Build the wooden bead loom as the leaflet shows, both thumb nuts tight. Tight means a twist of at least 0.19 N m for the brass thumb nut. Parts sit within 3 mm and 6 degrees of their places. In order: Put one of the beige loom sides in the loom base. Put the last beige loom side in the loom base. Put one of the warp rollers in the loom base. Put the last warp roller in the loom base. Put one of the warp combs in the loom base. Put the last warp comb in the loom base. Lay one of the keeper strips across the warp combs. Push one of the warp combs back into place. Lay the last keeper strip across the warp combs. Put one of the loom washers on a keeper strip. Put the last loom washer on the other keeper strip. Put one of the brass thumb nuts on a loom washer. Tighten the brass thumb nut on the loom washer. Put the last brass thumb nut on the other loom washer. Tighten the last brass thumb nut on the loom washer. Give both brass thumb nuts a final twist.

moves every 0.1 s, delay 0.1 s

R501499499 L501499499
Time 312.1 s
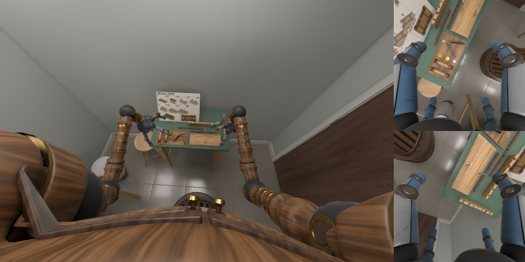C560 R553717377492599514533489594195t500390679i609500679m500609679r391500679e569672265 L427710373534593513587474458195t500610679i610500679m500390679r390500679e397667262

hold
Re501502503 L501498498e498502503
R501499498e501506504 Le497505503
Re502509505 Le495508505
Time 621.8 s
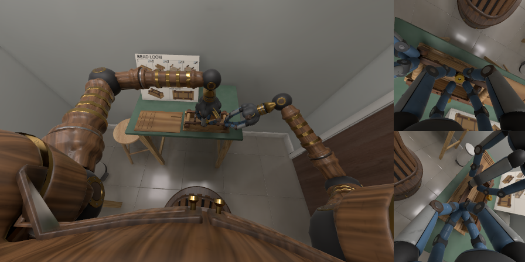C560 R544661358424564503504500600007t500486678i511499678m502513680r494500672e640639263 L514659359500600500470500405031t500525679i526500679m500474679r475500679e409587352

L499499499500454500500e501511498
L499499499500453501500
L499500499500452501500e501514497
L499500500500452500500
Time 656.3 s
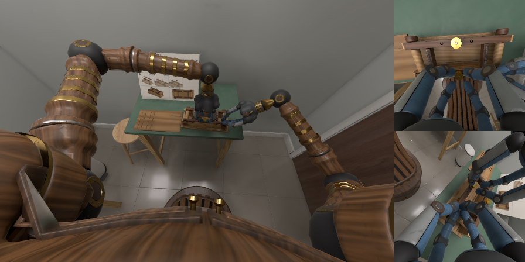C560 R540656359424564503505500600007t500487679i512500679m500513680r488500679e640638266 L511652363500600500579500562033t500526679i526500679m500474679r474500679e408564354

L502494520500482500500
L503497526500482500500e507500502
L502499529500481500500e509501503
L502499529500482500500e509501502
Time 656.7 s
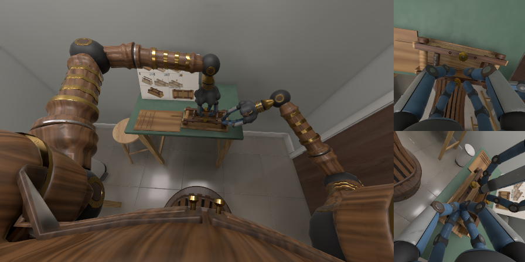C560 R540657358424564503504500600007t500487679i512500679m500513680r488500679e639638266 L512651374500600499558501582033t500526679i526500679m500474679r474500679e411564354

L502501525501482500500
L501503518501482500500
L500505511501482500500
L500508504501482500500
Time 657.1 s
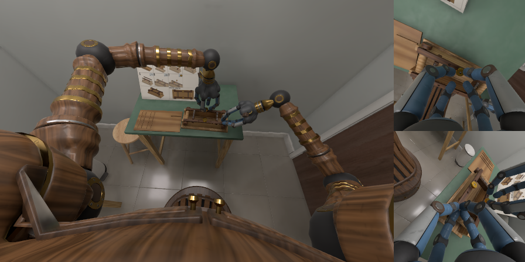C560 R540657358424564503504500600007t500487679i512500679m500513680r488500679e639638266 L513652382500600499533501594033t500526679i527500679m500474679r474500679e413566355

L500510501501482500500e504506501
L499511499500483500500e501506500
L499510499500487500500e501507500
L499507499500493500500e501506500
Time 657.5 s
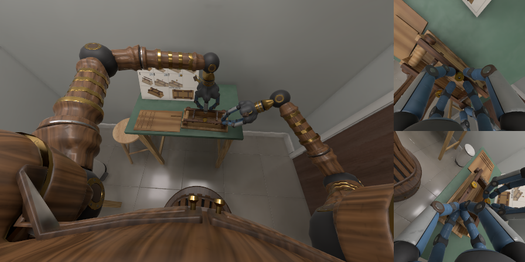C560 R540657358424564503504500600007t500487679i512500679m500513680r488500679e639638266 L513657383500600499509501600033t500526679i527500679m500474679r474500679e414569355

L499504499e500503500
hold
hold
R498501500r490501504 L499500499
